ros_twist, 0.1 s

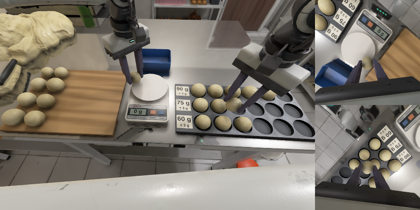R 358 -267 83, 1 1 -100, 87 50 1, 41. L 506 56 75, 0 0 -100, -61 79 0, 41. Base. Head -4 56. Camera 141 -5 419, 56 -4 -83, -7 -100 0

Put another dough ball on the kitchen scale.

right_twist: {linear: {x: -0.094, y: -0.210, z: -0.003}, angular: {x: 0.00, y: 0.00, z: 0.00}}
right_gripper: {position: 0.039}
left_twist: {linear: {x: -0.047, y: -0.144, z: -0.018}, angular: {x: 0.00, y: 0.00, z: 0.00}}
left_gripper: {position: 0.039}
cmd_vel: {linear: {x: 0.000, y: 0.000}, angular: {z: 0.00}}
head: {pan: 0.00, tilt: 0.00}
